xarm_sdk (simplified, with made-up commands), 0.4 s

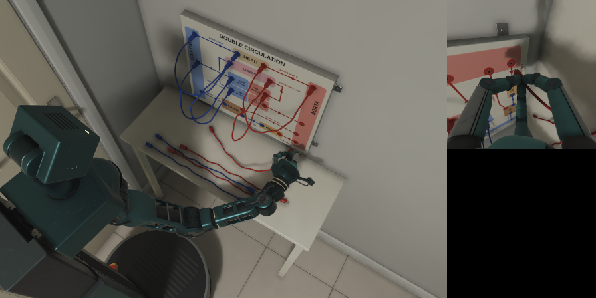R 649 -222 121, 81 36 -47, -58 36 -73, 5, tips 0 -10 151, 10 6 152, -10 6 152. Base. Camera 30 -455 1262, 37 33 -87, 64 -76 -2
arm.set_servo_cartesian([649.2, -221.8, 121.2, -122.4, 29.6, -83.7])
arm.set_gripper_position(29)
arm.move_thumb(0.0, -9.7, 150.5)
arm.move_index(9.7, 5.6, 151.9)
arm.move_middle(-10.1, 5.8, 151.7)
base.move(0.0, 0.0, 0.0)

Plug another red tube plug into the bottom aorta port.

arm.set_servo_cartesian([654.1, -221.8, 121.1, -123.6, 29.1, -84.4])
arm.set_gripper_position(0)
arm.move_thumb(0.0, -7.9, 149.7)
arm.move_index(2.6, 1.5, 148.2)
arm.move_middle(-3.1, 1.8, 148.1)
